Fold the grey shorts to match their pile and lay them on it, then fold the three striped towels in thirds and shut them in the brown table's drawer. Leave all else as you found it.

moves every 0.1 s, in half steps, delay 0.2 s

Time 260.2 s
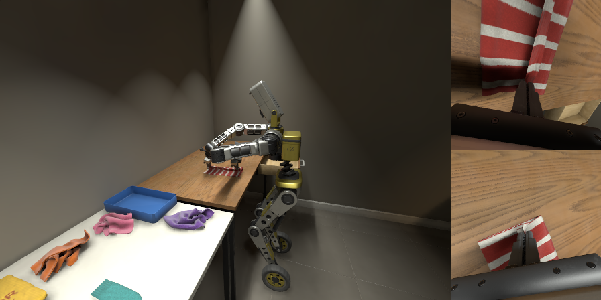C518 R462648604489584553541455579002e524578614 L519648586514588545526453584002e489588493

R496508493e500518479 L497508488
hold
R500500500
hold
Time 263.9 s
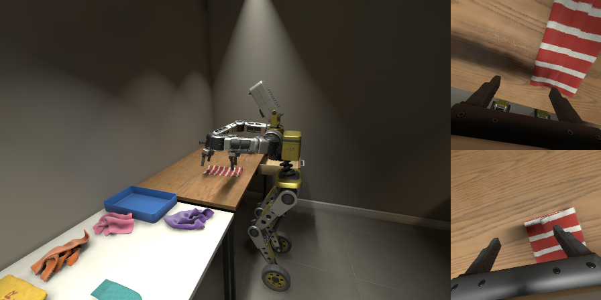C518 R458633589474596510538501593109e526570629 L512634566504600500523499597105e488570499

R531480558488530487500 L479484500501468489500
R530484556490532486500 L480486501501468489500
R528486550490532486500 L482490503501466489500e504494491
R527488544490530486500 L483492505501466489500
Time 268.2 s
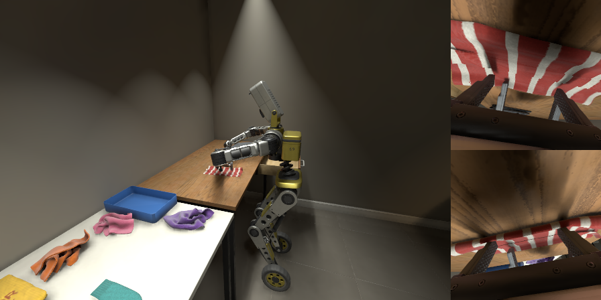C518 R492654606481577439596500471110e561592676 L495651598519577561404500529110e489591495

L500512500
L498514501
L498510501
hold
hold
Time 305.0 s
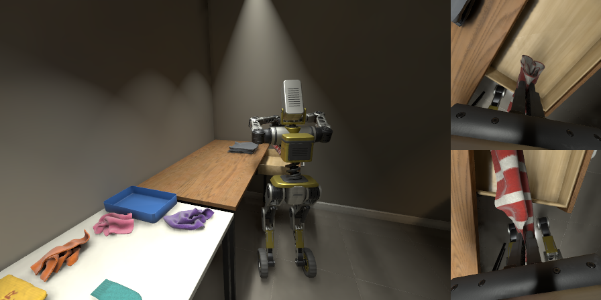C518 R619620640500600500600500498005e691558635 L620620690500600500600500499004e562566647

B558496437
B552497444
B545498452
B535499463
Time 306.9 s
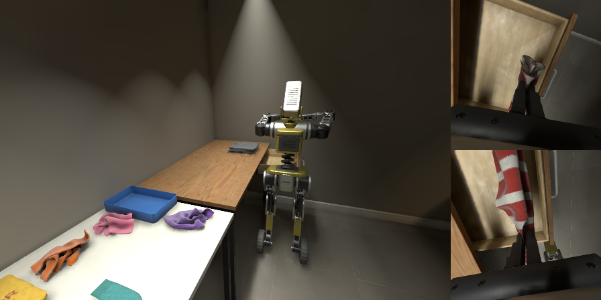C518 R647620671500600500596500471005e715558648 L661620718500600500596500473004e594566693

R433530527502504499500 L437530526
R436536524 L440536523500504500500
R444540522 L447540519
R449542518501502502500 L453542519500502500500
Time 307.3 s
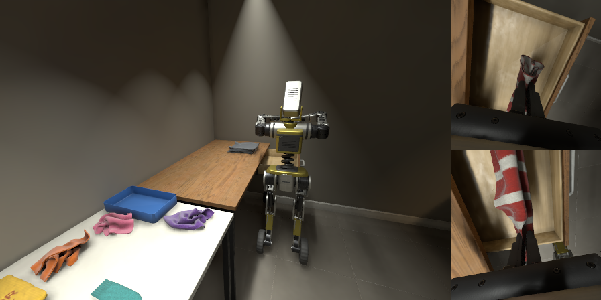C518 R633625676500600500595499469005e701561655 L649625724500600500596500470004e582568697

R457544516 L459544516500502500500
R464548512500502500500 L464548512500504500500
R470556510 L470556510
R472562510 L474564509
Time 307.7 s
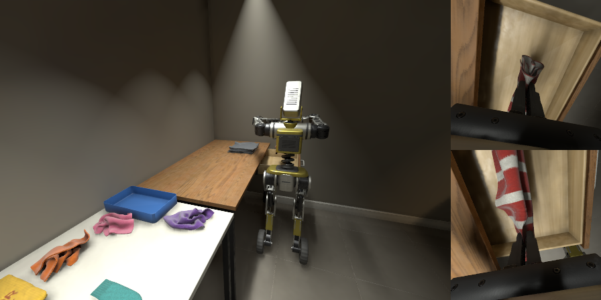C518 R622634681500600500595500468005e690567660 L638634728500600500595500469004e572573698

R475568507 L475568509
R479574506 L479572508
R483574507 L483574505
R489574505 L488574503
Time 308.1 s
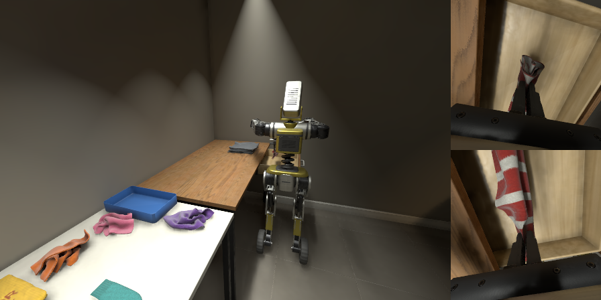C518 R616648683500600500595499468005e682575662 L632648730500600500595500467004e568580698

R492574502 L492574502
R494570502 L496572501
R496556501 L496558501
R500540500 L498540501
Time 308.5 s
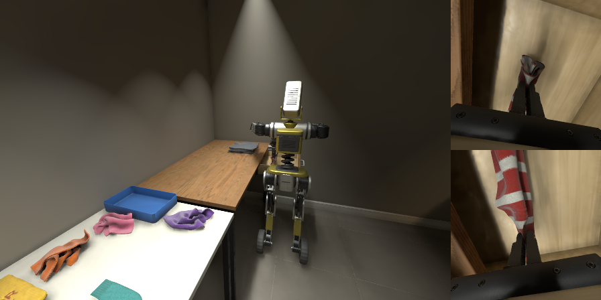C518 R613665684500600500595500468005e677585662 L629664731500600500595500467004e569588698

R500520500 L500520500
R500506500
hold
hold
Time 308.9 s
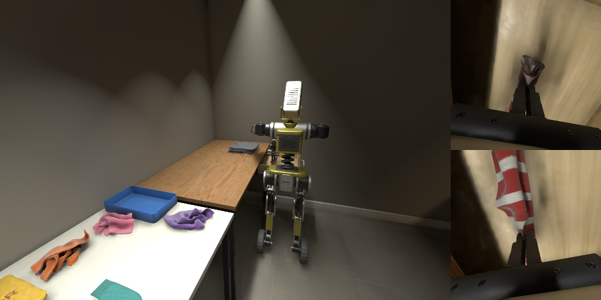C518 R612674684500600500595500468005e675590661 L628674731500600500595500467004e571593697

hold
R504504499 L504504499
R509508495 L510508497
R515514494 L515514496
R517518493 L519518493
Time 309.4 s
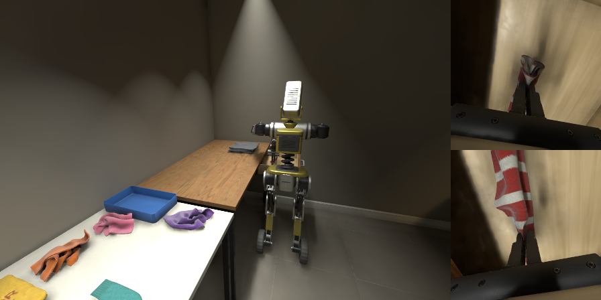C518 R613675684500600500595500468005e675591661 L629675731500600500595500468004e571593697

R519520495e512504499 L519520493
R521520494e514502498 L519520495
R519520493e516506498 L519520495
R519520493501502502500e515504500 L519520493
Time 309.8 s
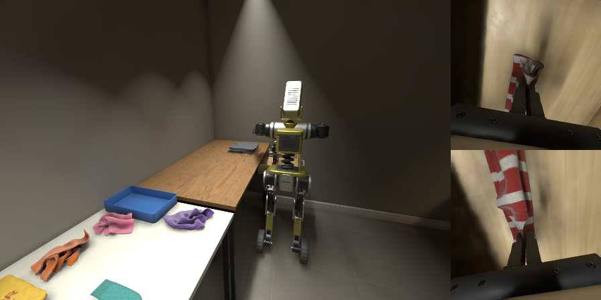C518 R617678683500600500595500468005e678592661 L633678730500600500595500468004e575596696

R513520494e510506499 L513520496
R506520498e501510498 L506520498
R496524501e489516497 L496522501
R488524503e482518497 L488522503
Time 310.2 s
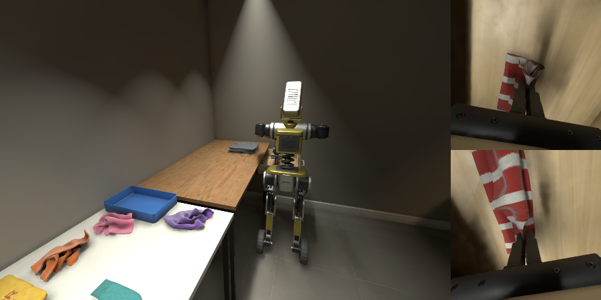C518 R620683681499600500594501467005e680593661 L636683728500600500595500467004e580599694

R487518504e482518497 L487520504
R490514503 L487520504
R494512500 L488518503
hold
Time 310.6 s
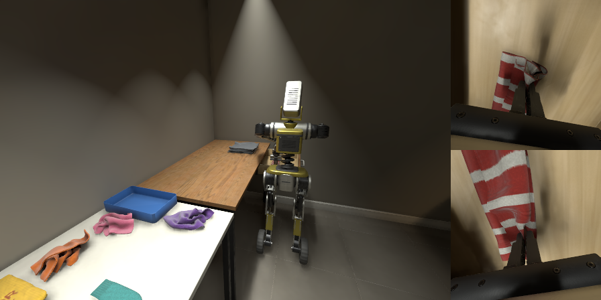C518 R618687682500600501594500467005e678596660 L635686729501600500594499467004e580600694

hold
R497508497498500501540 L492512502501498502540
R497506497498500501540 L492510502501498502540
R497504497500500500540 L496504501500500500540
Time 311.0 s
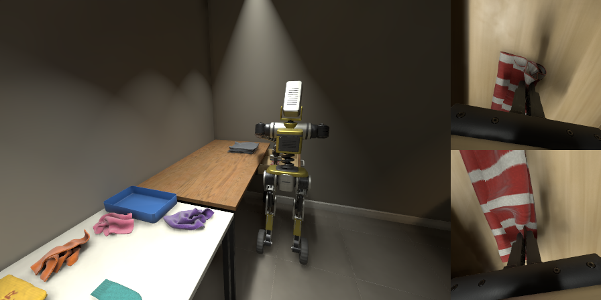C518 R618687682500600501594500467005e677597660 L635686729501600500595499467005e579601694

R500498500500500500532 L500494500500500500521
hold
L502502499
L500504500
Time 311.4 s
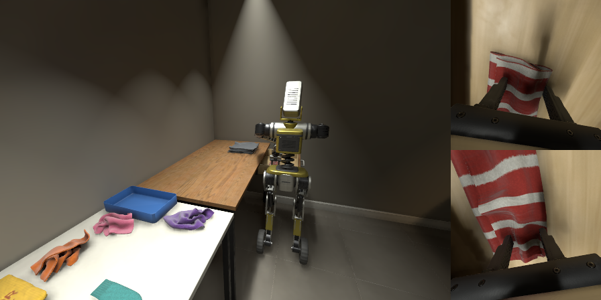C518 R618687682500600500595500467066e677597660 L634687729500600500595500468066e579601694

R500502500 L500504500
L500504500
R500504500
L500502500
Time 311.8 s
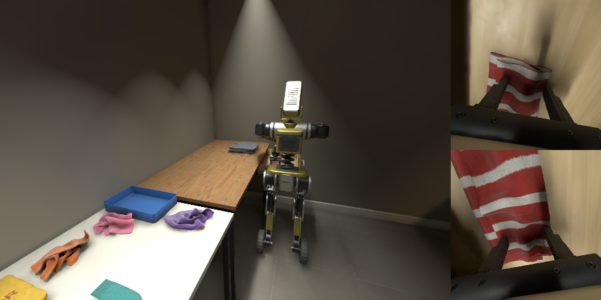C518 R618688682500600500594500467066e677597660 L634688729500600500595500468066e579601694

L500504500
hold
R502504499
L500504500
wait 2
R502496499 L502494499
R502484499 L502484499
R504470501 L502470499
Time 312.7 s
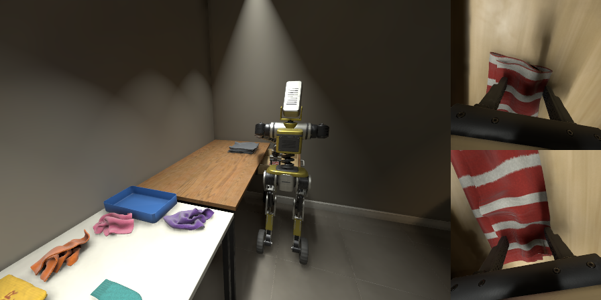C518 R618688682500600500595500467065e677597660 L634688729500600500595500468066e580602693

R504462501502498499500 L504462499
R504468499 L506466498499502498500
R502476499 L501476498
L500488500
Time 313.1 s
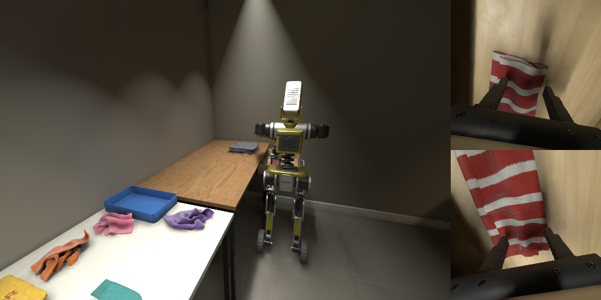C518 R619682682500600500595500468066e679593661 L635682729500600500595500468066e578598695

R500496500
L502500499
hold
hold
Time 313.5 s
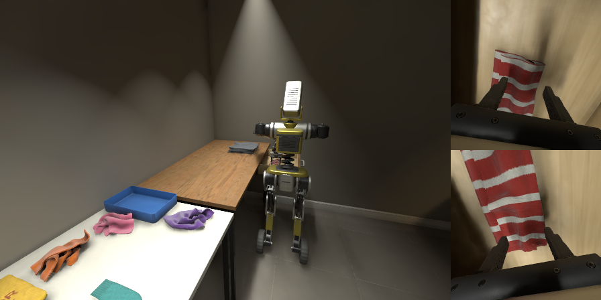C518 R619679682500600501595500468066e680591661 L635679729501600500595499467066e577597695

hold
R499504504500500500489 L494502502501500502489
R496508507 L488506501
R494514508498502501500 L486512502
R496518507 L486518502
R498522507 L490524503
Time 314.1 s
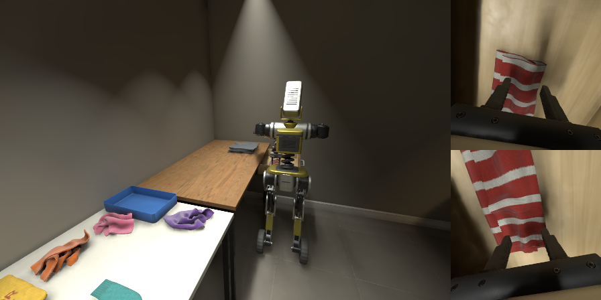C518 R618680683500600500595500468055e678593661 L633680729500600500595500468055e576597695

R499524502 L496526501
R500522500 L499522498
R500516500 L500514500
L500508500
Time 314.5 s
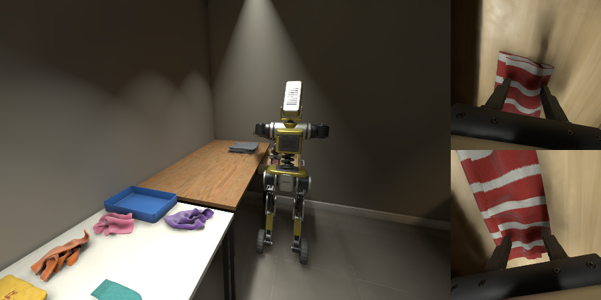C518 R618685684500600500595500467055e677596660 L632685729500600500595500468055e576600695

R500502500
hold
hold
hold
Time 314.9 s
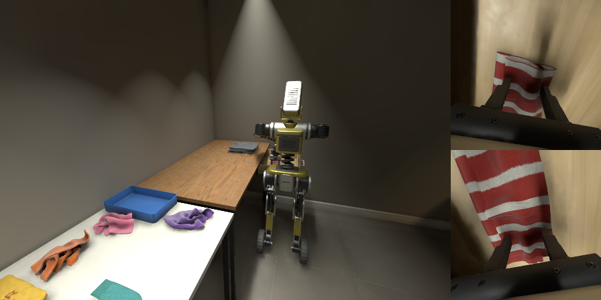C518 R618686684500600500595500467055e676597660 L632686729500600500595500467055e577600694

hold
R500502500 L500502500
R500506500
R500508500 L500504500
R500506500 L500504500
R500506500
R500506500 L500502500
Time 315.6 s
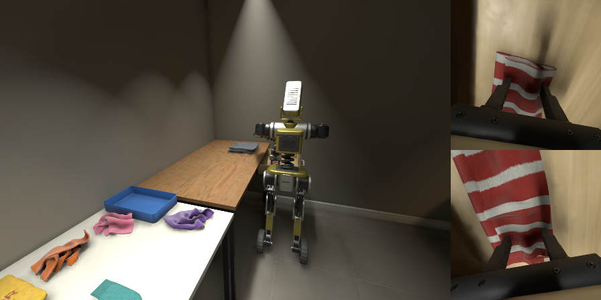C518 R618687684500600500594500467055e676597660 L632687729500600500595500467055e577601694

hold
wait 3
L501502502
R500506500 L501504502
L500504500
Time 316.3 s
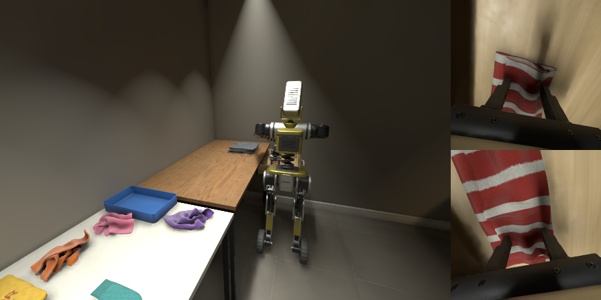C518 R618688684500600500595500467055e676598660 L632687729500600500595500467055e577601694

hold
R500504500 L500504500
hold
L500504500
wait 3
R500506500501500502531 L498504501501500502536
hold
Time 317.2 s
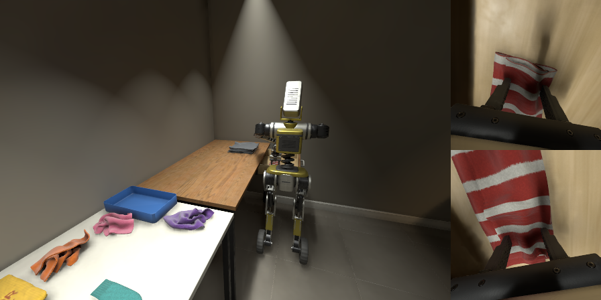C518 R618688684500600500595500467055e676598660 L632688729500600500595500467055e577601694

L500504500500500500500
R504504499
L500504500
R502506499
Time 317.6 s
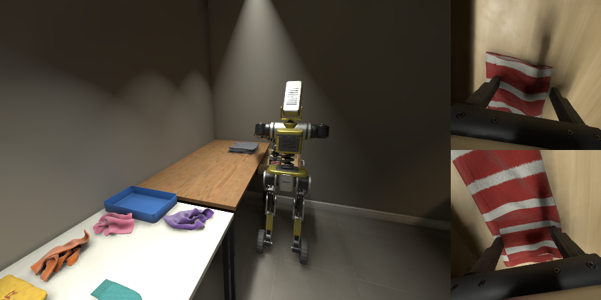C518 R618688684500600500595500467085e676598660 L632688729500600500595500468090e578601694

L500506500
hold
hold
hold
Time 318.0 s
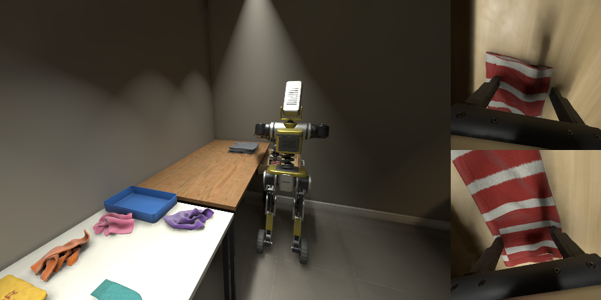C518 R618688684500600500595500467085e676598660 L632688729499600500595501468091e578601694

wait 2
R502496499 L502494499
R501484498 L502482501
R498468494 L504466501
R498456494 L506456500499500498500
R498462494 L506460500
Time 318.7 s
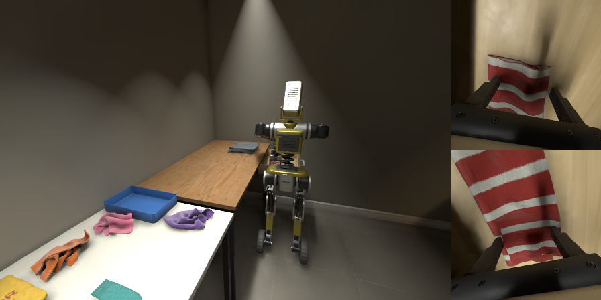C518 R618686684500600500595500467086e677597660 L632686729499600500595501468091e577600694

R499474496 L504472501
R499486498 L502486501
L500496500
hold
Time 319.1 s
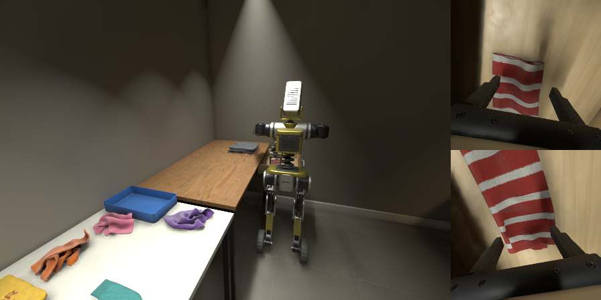C518 R618679682499600500595501467086e679592661 L633678729500600500595500468091e575596696

hold
R499504488 L513502496
R497506476 L529502492
R498508463 L544504488
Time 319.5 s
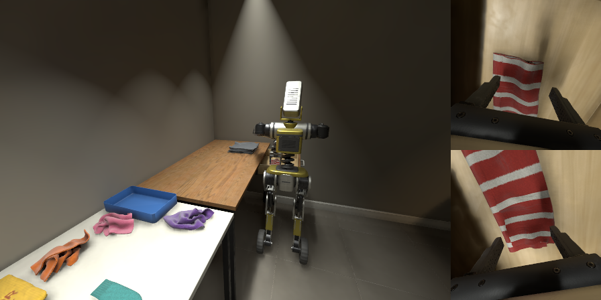C518 R617678681499600500595500467086e679591661 L634678729500600500595500468091e576596696

R498508455 L554504485
R499510451500498500500 L560504483
R498510449 L562504483
R498510449 L562504483
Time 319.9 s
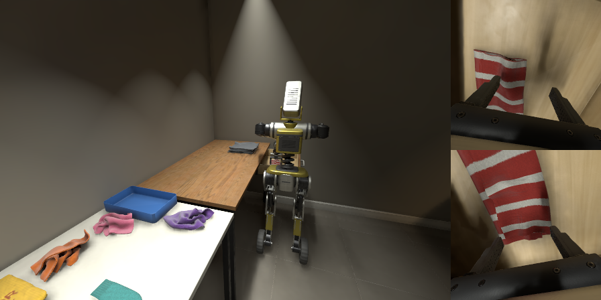C518 R617680672499600500595501468086e680591661 L645679726500600500595500468091e586598693

R497510451499500498500 L558504484
R498508461 L547504489
R498506471 L533504491
R500504485 L517502495
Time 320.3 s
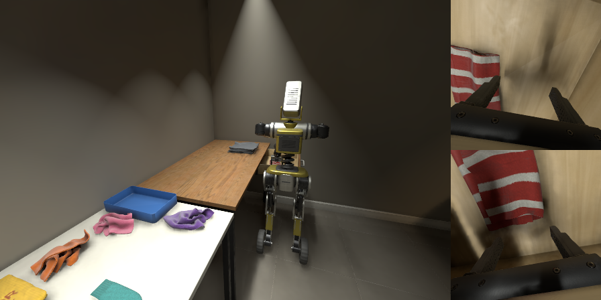C518 R616682663500600500595500468086e680592661 L656679723500600500595500468091e596599690

hold
hold
hold
R501492510500500500507 L485496504500498500493
R501486520 L467490509
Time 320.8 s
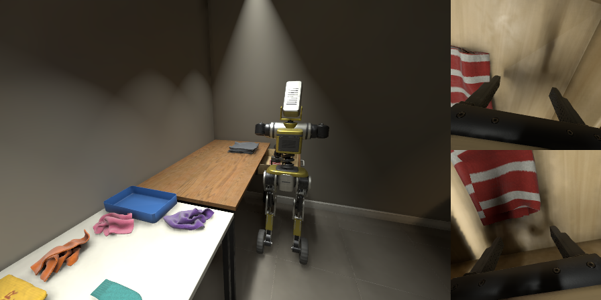C518 R616682660500600500595500468086e679593661 L660680722500600500595500468091e601600687

R501484533 L446488515
R503484543 L434490516
R504488551 L428494518
R505496555 L428500518
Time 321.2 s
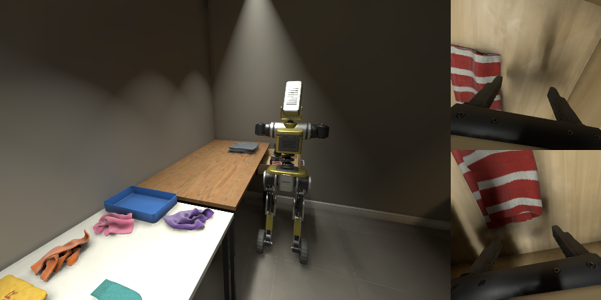C518 R616680664500600500595500468093e680591661 L653678724500600500595500468084e593598691

R505504557 L428508518
R505510555 L430512517
R503512547 L442514514
R501510535 L459512509
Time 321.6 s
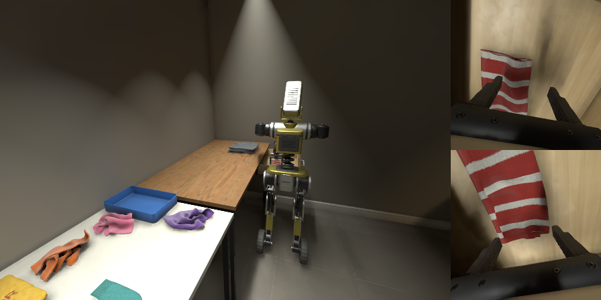C518 R618679676500600500595500468093e680591661 L637678728500600500595500468084e578596695

R503506518 L480508503
R502502506
hold
hold
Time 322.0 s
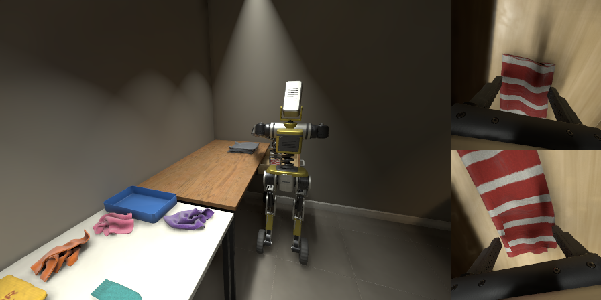C518 R618681683500600500595500468093e678593661 L628680730500600500595500468084e571597696

R500504500500500500496 L501504502500498500497
R500508500 L501508502
R500512500 L502514499500496500500
R498516501 L501518498501494502500
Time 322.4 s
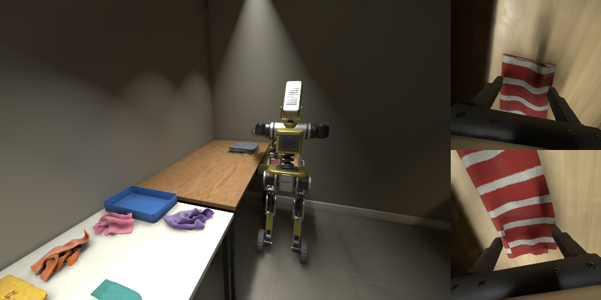C518 R618681684500600500595500468089e678593661 L628681730500600500595500469081e571597696

R498518501501500502500 L499520498501494502500
R499518498 L500518500500496500500
R499514498 L501514502500496500500
R500508500 L500510500
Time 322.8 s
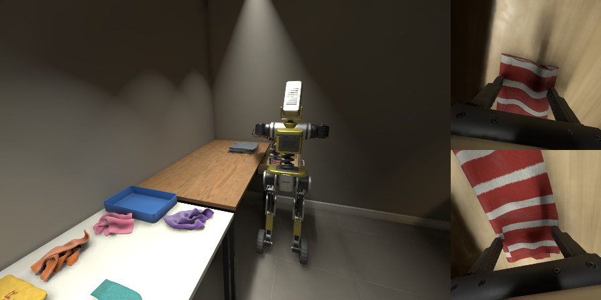C518 R618685684499600500595500468089e677595660 L628685730499600500596501473081e573599695

R501504502 L500506500500498500500
L500502500
hold
hold
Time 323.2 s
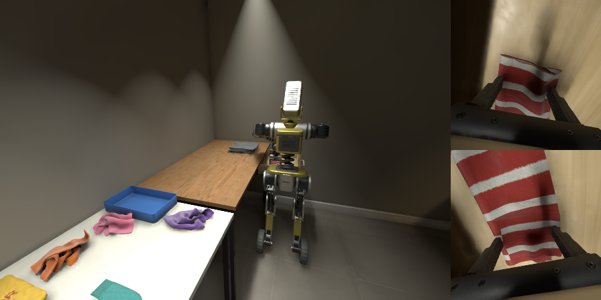C518 R618687684499600500595501468089e677597660 L628687730499600500597500475081e574601694

R499502498
R500504500 L500504500
R500508500 L500508500
R500510500 L500508500
R500510500 L500506500
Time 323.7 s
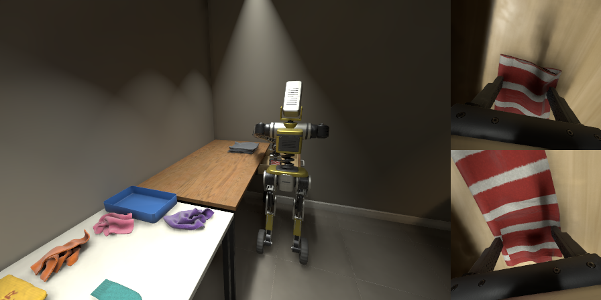C518 R618687684499600500595501468089e677597660 L628687730499600500597500475081e574601694

R500510500 L500508500
R500510500
R500510500
hold
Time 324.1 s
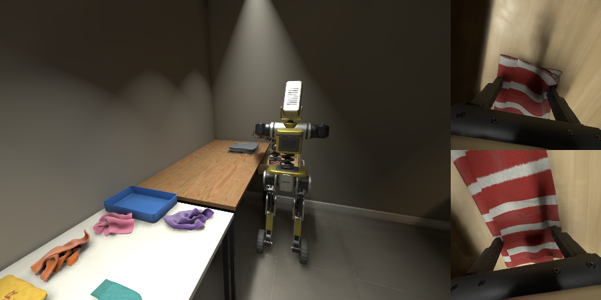C518 R618688684500600500595500468089e676598660 L628688730500600500597500475080e574601694

hold
R500510500501502504521 L500508500501500502530
hold
hold
L499508498
